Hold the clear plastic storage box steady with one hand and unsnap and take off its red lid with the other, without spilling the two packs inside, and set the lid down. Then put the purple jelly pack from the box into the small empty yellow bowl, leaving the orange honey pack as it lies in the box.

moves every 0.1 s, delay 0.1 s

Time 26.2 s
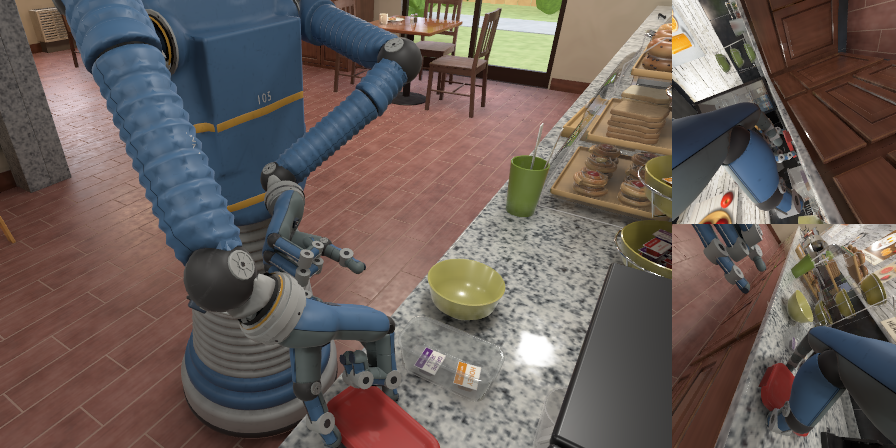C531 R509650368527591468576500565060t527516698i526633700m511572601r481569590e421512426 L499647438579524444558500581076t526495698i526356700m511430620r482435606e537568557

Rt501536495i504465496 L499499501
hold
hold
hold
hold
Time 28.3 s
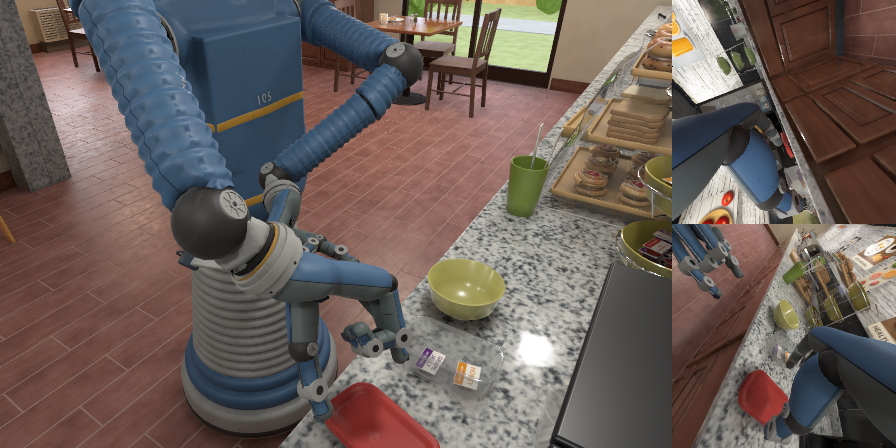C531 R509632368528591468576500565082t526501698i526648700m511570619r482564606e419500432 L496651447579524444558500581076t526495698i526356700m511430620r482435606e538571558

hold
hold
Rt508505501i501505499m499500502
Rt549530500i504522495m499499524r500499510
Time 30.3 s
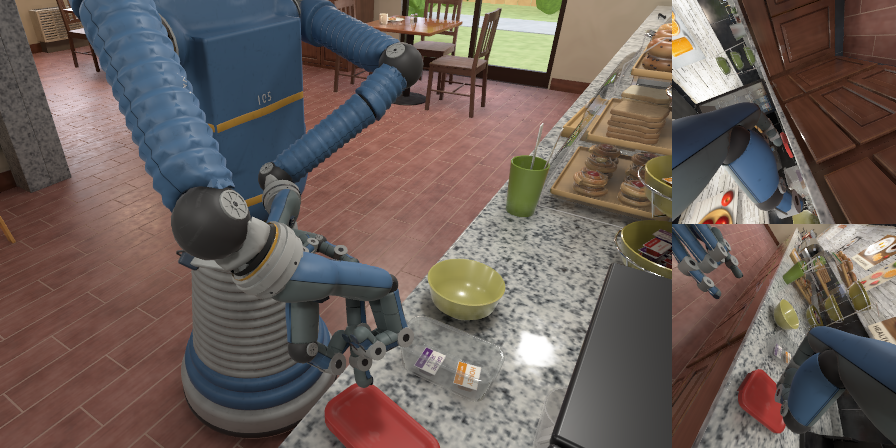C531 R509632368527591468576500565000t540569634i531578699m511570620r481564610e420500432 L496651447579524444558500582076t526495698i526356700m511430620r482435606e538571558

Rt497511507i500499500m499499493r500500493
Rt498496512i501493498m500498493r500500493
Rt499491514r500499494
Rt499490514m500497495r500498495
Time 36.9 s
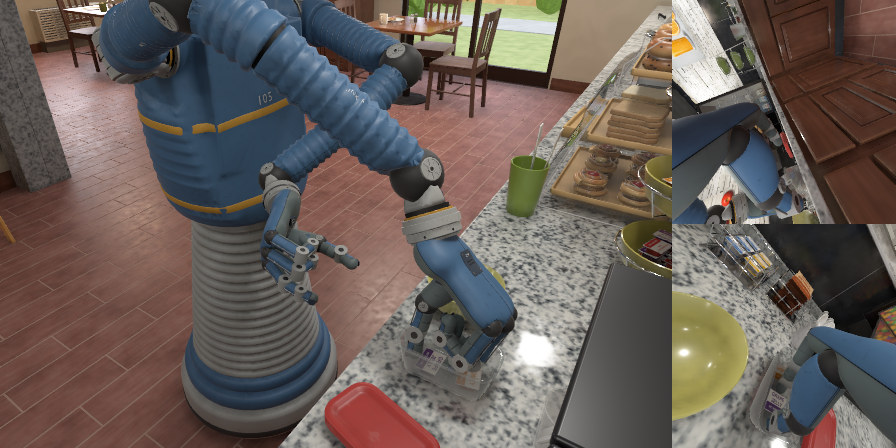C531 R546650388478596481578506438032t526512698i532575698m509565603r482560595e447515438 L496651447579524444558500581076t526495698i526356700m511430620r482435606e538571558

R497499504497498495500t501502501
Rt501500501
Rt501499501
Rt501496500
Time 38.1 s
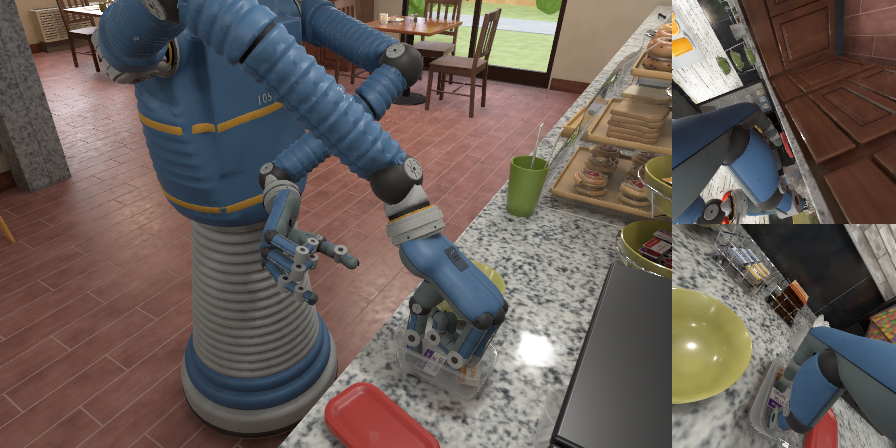C531 R545650388484596478580499440028t526518698i532578699m509565603r482560595e445513438 L496651447579524444558500581076t526495698i526356700m511430620r482435606e538571558

Rt501502500i500498499
Rt501502500
Rt502502500i500499500
Rt503502500i500500501
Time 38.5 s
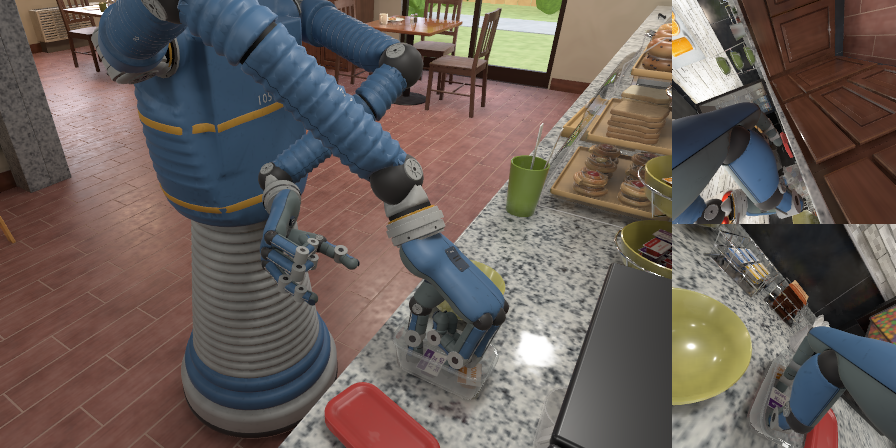C531 R545650388485596477580499440027t525518698i532577698m509565603r482560595e445513438 L496651447579524444558500582076t526495698i526356700m511430620r482435606e538571558

Rt503501501
Rt504501501
hold
hold
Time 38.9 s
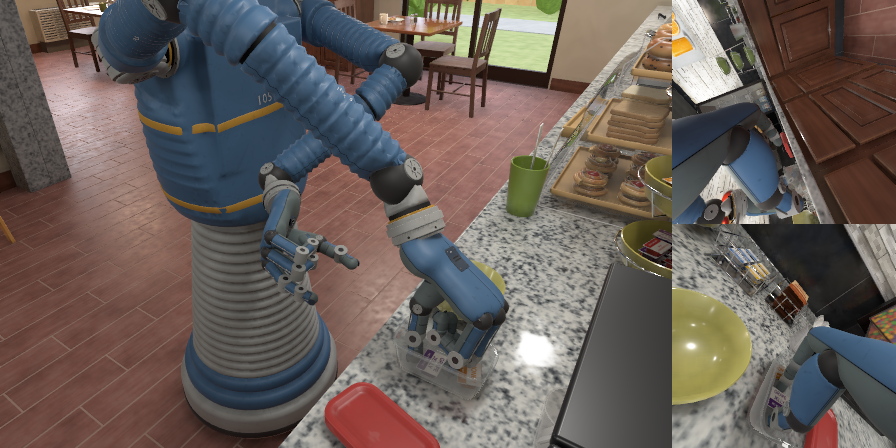C531 R545650388484596477580499440028t526517699i532577698m509565603r482560595e445513438 L496651447579524444558500581076t526495698i526356700m511430620r482435606e538571558

hold
Rt502501500
Rt501501500
R498499502t500501500
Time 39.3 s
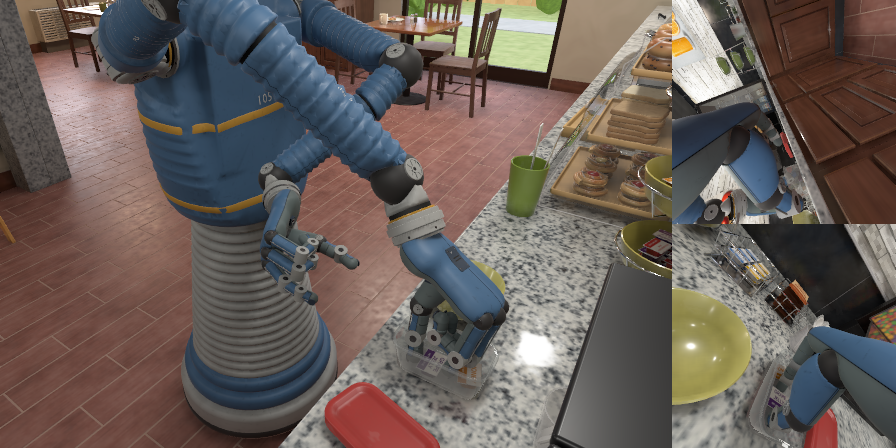C531 R545650388484596478580499440028t527517699i532577698m509565603r482560595e445513438 L496651447579524444558500582076t526495698i526356700m511430620r482435606e538571558

R497498503
R496494504t499501500
R496489503
R497483503t499502500
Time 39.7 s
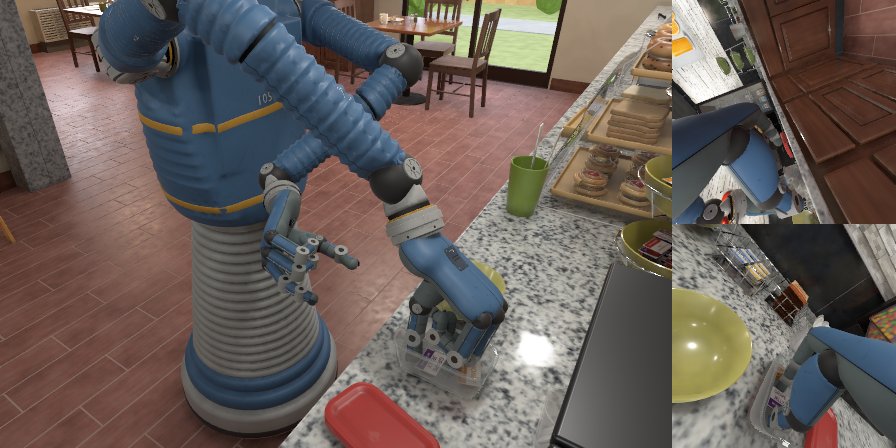C531 R545650389485596477580499440028t526517699i532578699m509565603r482560595e444512438 L496651447579524444558500582076t526495698i526356700m511430620r482435606e538571558

R498479502t500504500
R499474502t500505499
R499466502t501506499
R501458503t501506500e492486502
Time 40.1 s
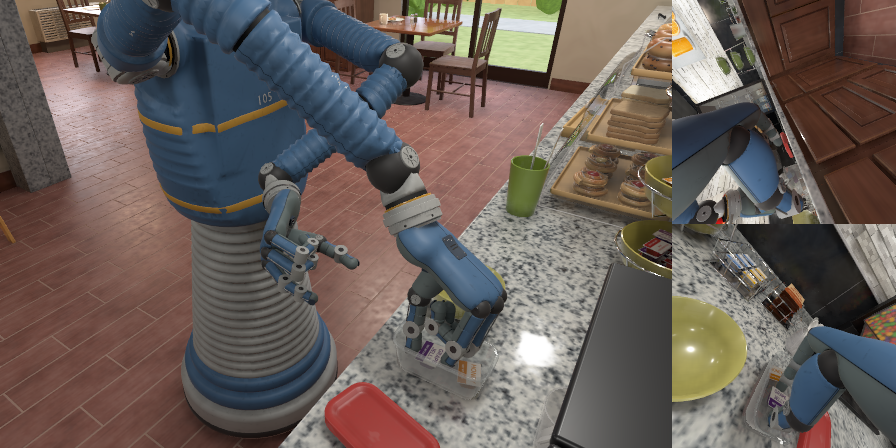C531 R544644389485596477580498440027t526519699i532578699m509565603r482560595e442508439 L496651447579524444558500581076t526495698i526356700m511430620r482435606e538571558

R502454506t502504500i500497499e492485503
R505459512e497488505
R510470519e506493508
R512482521e511499508
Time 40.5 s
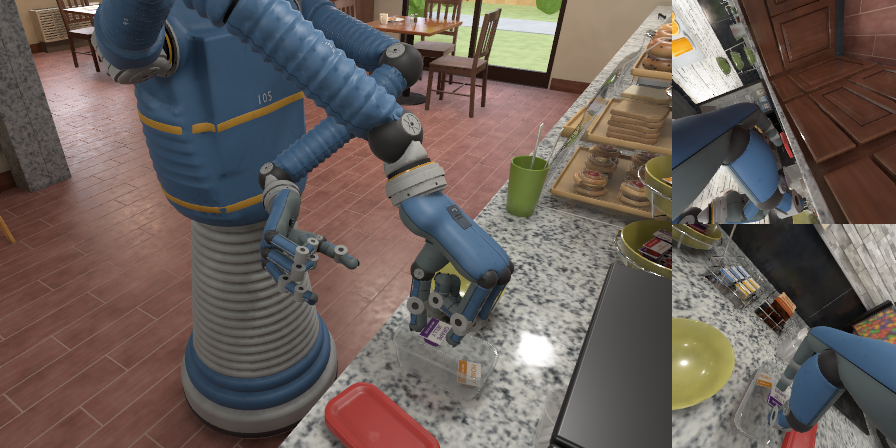C531 R545631390486596477580498440026t527520699i531579699m509565603r482560595e438501440 L496651447579524444558500582076t526495698i526356700m511430620r482435606e538571558

R509490515
hold
hold
hold
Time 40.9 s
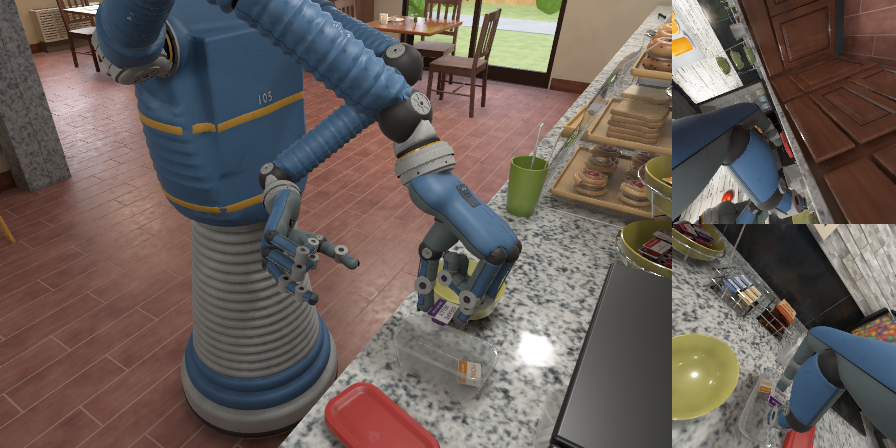C531 R548627395485596477580498440026t527520698i531579699m509565603r482560595e440499443 L496651447579524444558500582076t526495698i526356700m511430620r482435606e538571558

hold
R506497513499499498500
R513496524499498497500
R520494538498497495500e516500510
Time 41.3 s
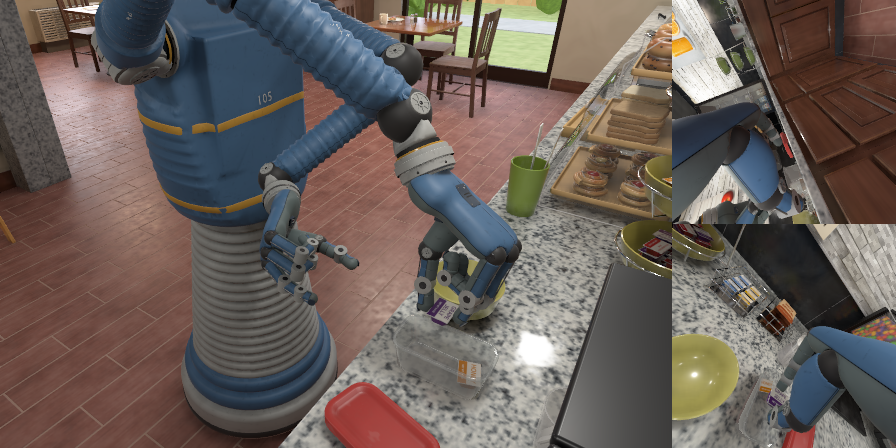C531 R548627395485596477580498440026t527520698i531579699m509565603r482560595e440498443 L496651447579524444558500581076t526495698i526356700m511430620r482435606e538571558

R525494546497496494500e518500512
R528493552497496493500e520501513
R530494554497495493500e521502514
R530494553497495493500e521504514
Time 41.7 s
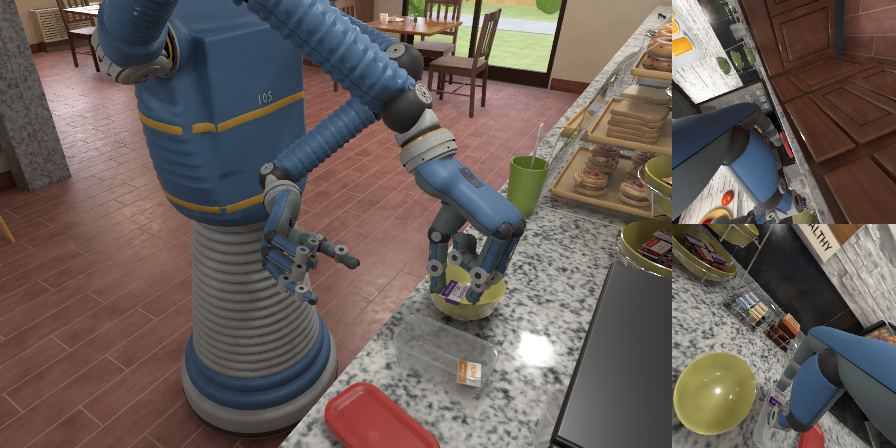C531 R556625408493596474582491444026t527520698i531579699m509565603r482560595e444496447 L496651447579524444558500582076t526495698i526356700m511430620r482435606e538571558

R528496550498495493500
R521503539
R514510527499498496500
R506511514500499498500
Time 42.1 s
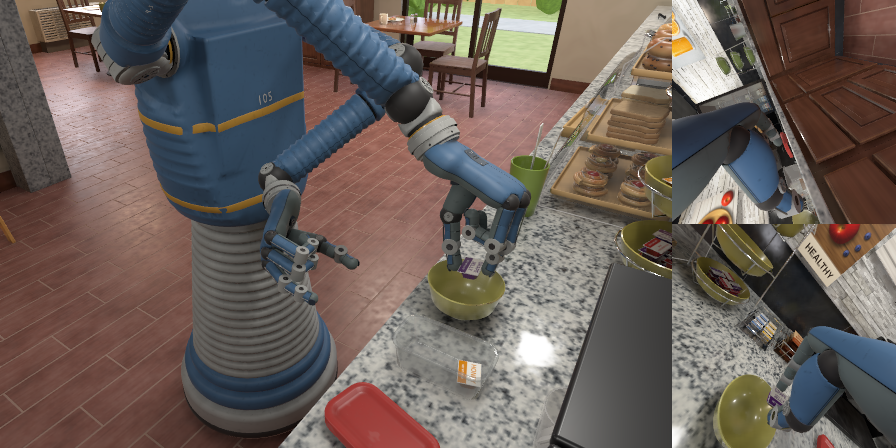C531 R566624423501596471584483448026t527520698i531579699m509565603r482560595e449496452 L496651447579524444558500582076t526495698i526356700m511430620r482435606e538571558

hold
hold
hold
hold
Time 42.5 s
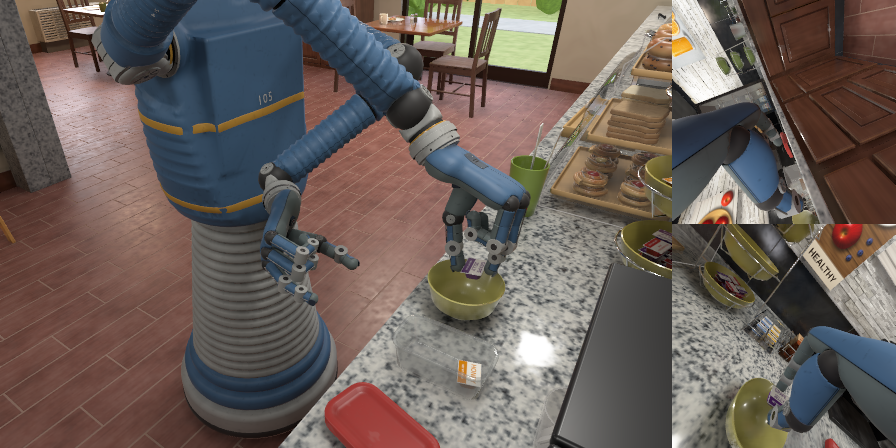C531 R568627426503595470584481449026t527520698i531579699m509565603r482560595e452498452 L496651447579524444558500582076t526495698i526356700m511430620r482435606e538571558

R500510502
R501523502
R500535501
R500538501
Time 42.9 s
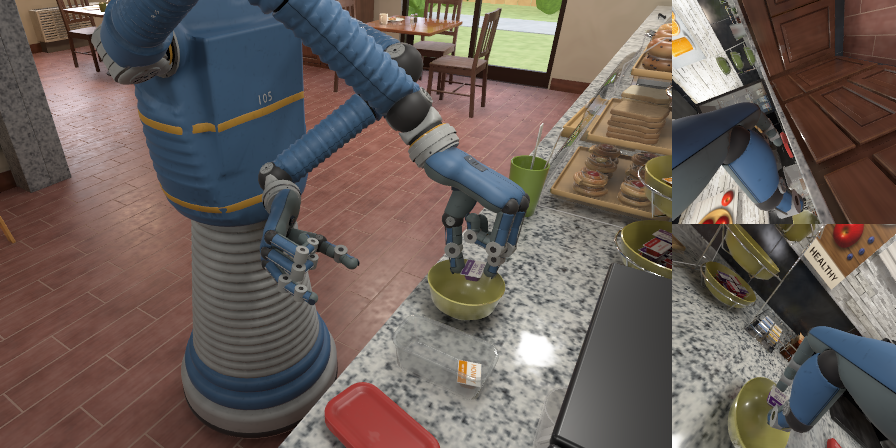C531 R568630427503596471584482449026t527520698i531579699m509565603r482560595e453500452 L496651447579524444558500582076t526495698i526356700m511430620r482435606e538571558

R500534501
R500527502
R499520502
R499514502
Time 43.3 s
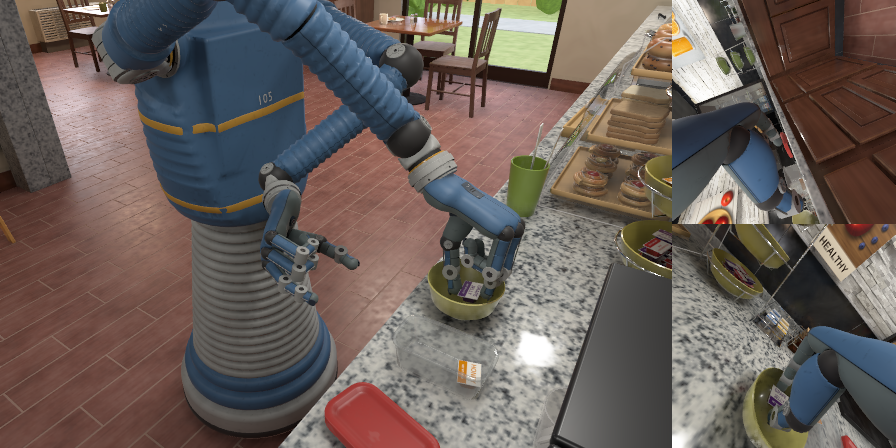C531 R568642427503596471584482449026t527520698i531579699m509565603r482560595e457508450 L496651447579524444558500581076t526495698i526356700m511430620r482435606e538571558

R499508501
hold
hold
R499500502t500504500
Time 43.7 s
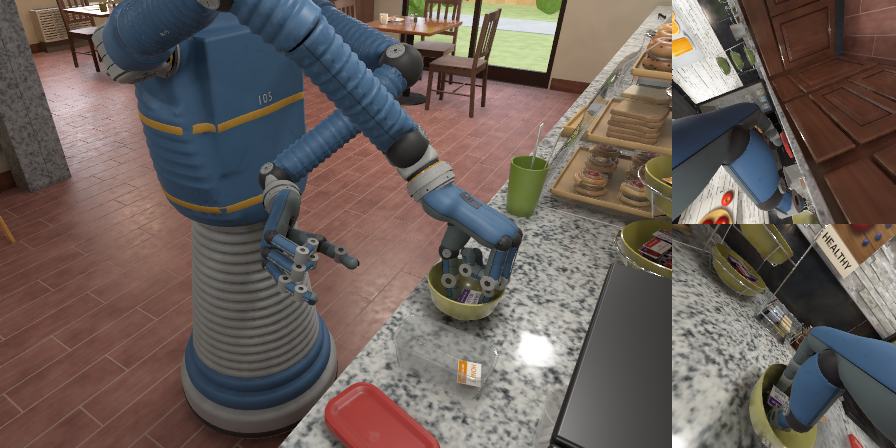C531 R568646426503596471584481449026t527520698i531579699m509565603r482560595e458511450 L496651447579524444558500581076t526495698i526356700m511430620r482435606e538571558

Rt499504500
hold
Rt498482499i500501500
Rt501481499i500501500
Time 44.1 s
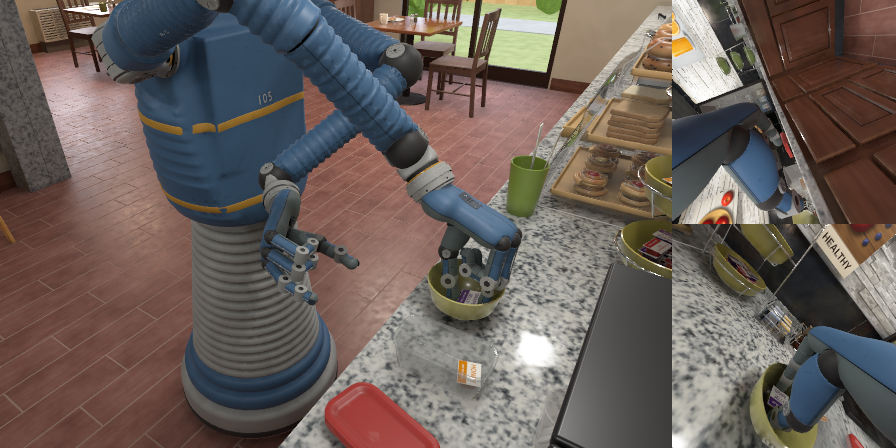C531 R568646427503596471584481449026t526520698i531579699m509565603r482560595e458511449 L496651447579524444558500581076t526495698i526356700m511430620r482435606e538571558

Rt503482499i500501500
Rt502488499
hold
hold
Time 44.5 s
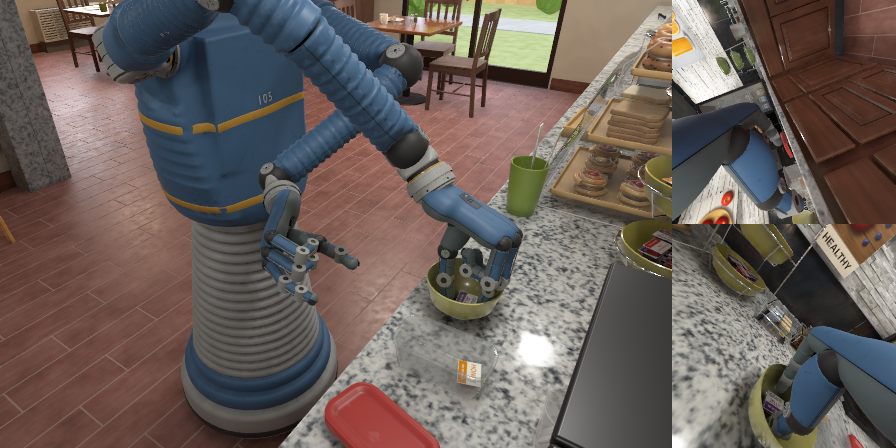C531 R568646426503596471584481449038t527507698i532576698m509565603r482560595e458511449 L496651447579524444558500582076t526495698i526356700m511430620r482435606e538571558

Rt499493499
Rt500495499
Rt501496500
hold
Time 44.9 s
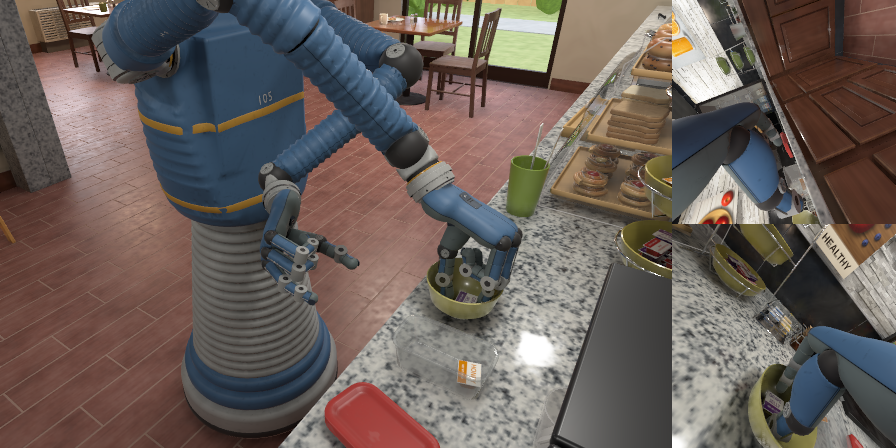C531 R568646427504596471584481449038t528506698i532576698m509565603r482560595e458511449 L496651447579524444558500582076t526495698i526356700m511430620r482435606e538571558

hold
R499493502
R499486502
R499477502
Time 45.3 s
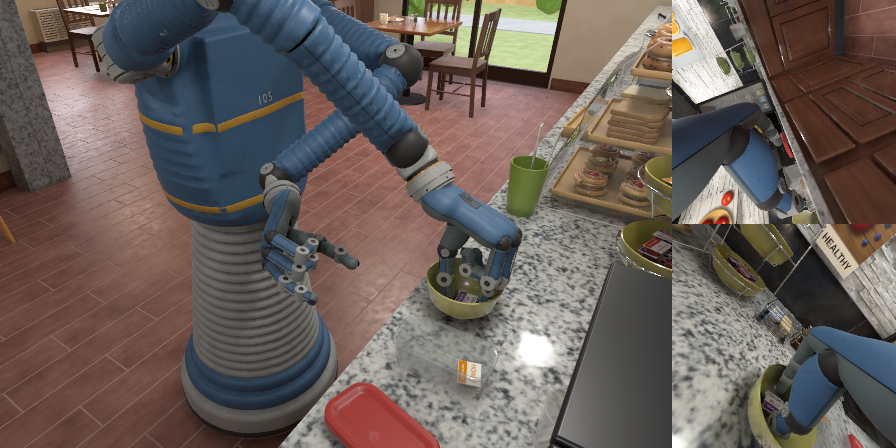C531 R568646427504596471584481449039t529506698i532577698m509565603r482560595e458511449 L496651447579524444558500582076t526495698i526356700m511430620r482435606e538571558

R499469501t496499499
R499457501t497503499
R497449502t498506500
R489443508t500506500
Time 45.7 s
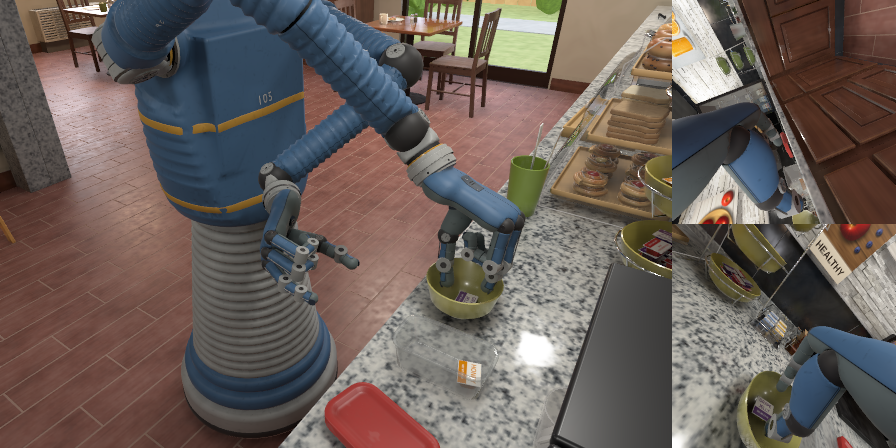C531 R568636427504596471584481449041t526505697i532579699m509565603r482560595e455505451 L496651447579524444558500582076t526495698i526356700m511430620r482435606e538571558

R477445515t501505501e473464505
R463455522
R452467527
R447477530t500501500
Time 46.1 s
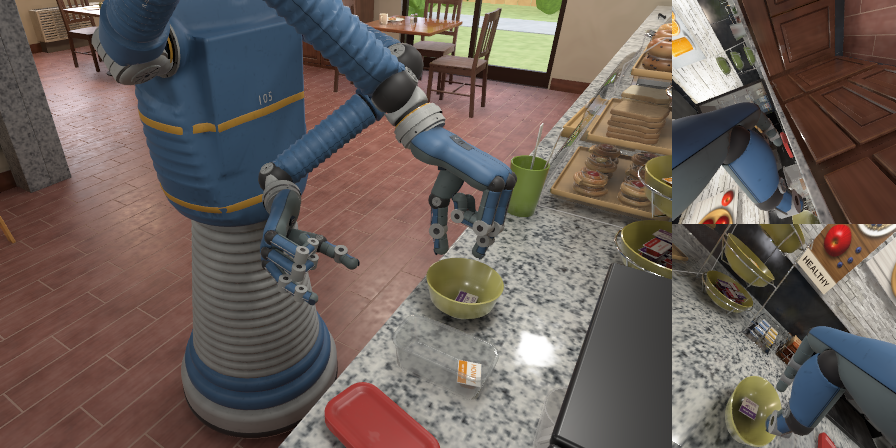C531 R560619431505595471584480449035t526511698i531579699m509565603r482560595e446492452 L496651447579524444558500581076t526495698i526356700m511430620r482435606e538571558

R447483530
R454487527
R462491522
R476495515
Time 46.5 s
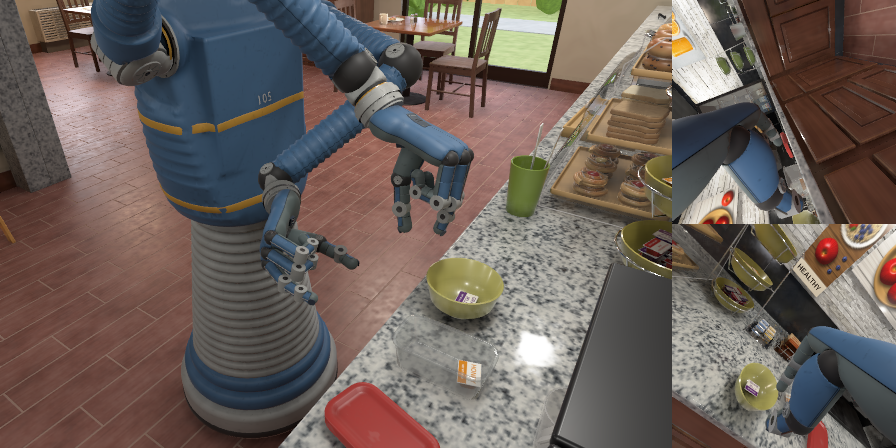C531 R544613440506595470584479449034t527512698i531579699m509565603r482560595e433483452 L496651447579524444558500582076t526495698i526356700m511430620r482435606e538571558

hold
hold
hold
R499498502
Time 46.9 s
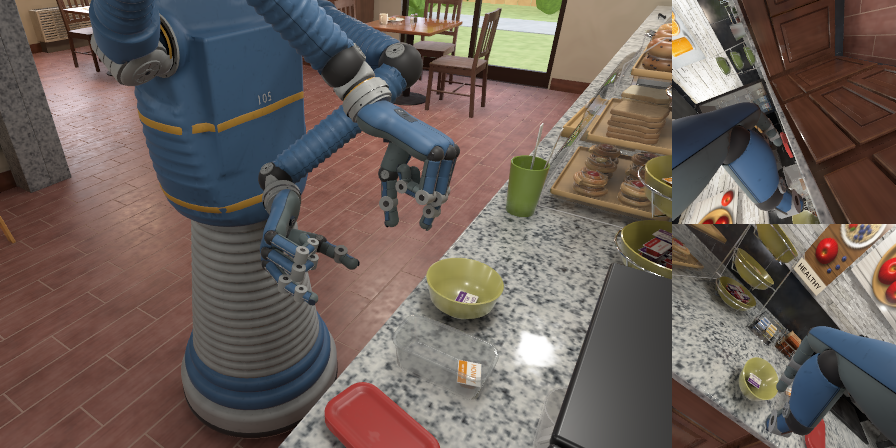C531 R540613442504595471584481449034t527512698i531579699m509565603r482560595e430480452 L496651447579524444558500582076t526495698i526356700m511430620r482435606e538571558

hold
hold
hold
hold
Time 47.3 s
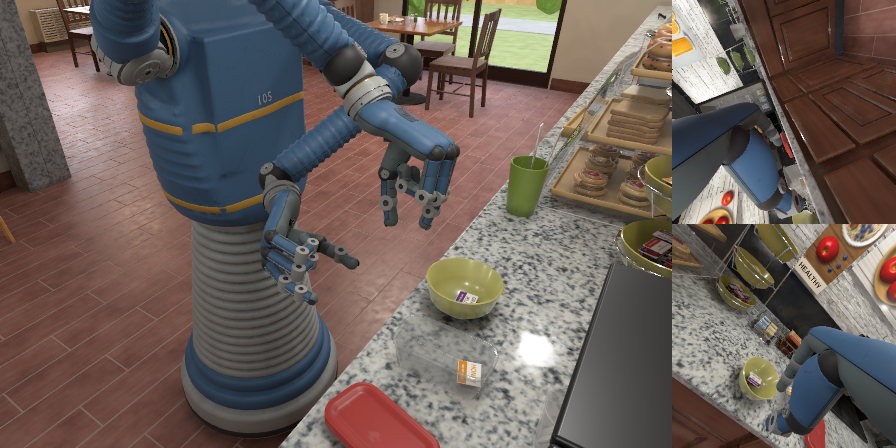C531 R539613442503596471584482449034t527512698i531579699m509565603r482560595e430480453 L496651447579524444558500581076t526495698i526356700m511430620r482435606e538571558

hold
hold
hold
hold
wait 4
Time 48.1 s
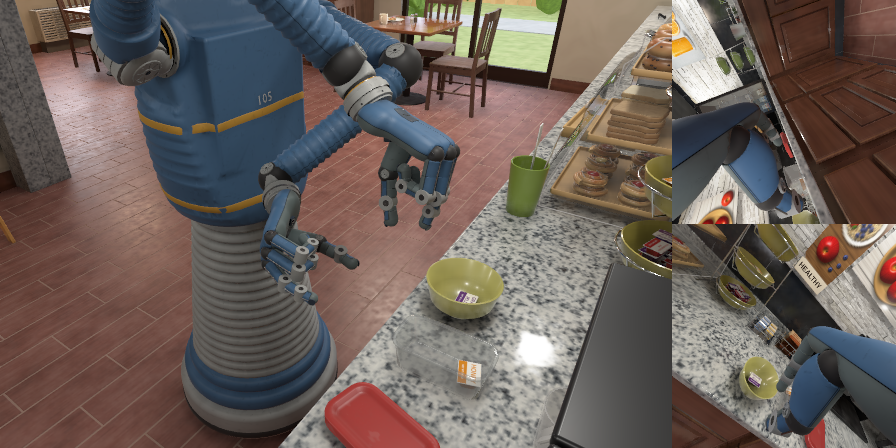C531 R539613442503596471584482449034t527512698i531579699m509565603r482560595e430480453 L496651447579524444558500581076t526495698i526356700m511430620r482435606e538571558

hold
hold
hold
hold
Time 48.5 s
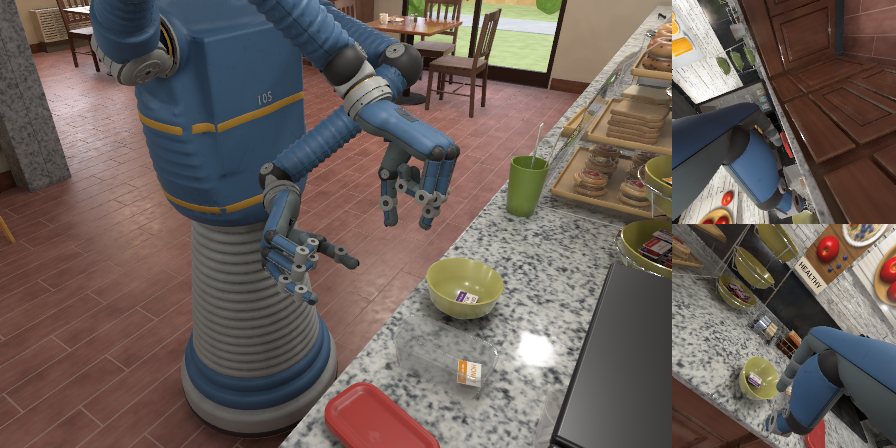C531 R539613442503596471584482449034t527512698i531579699m509565603r482560595e430480453 L496651447579524444558500581076t526495698i526356700m511430620r482435606e538571558

done
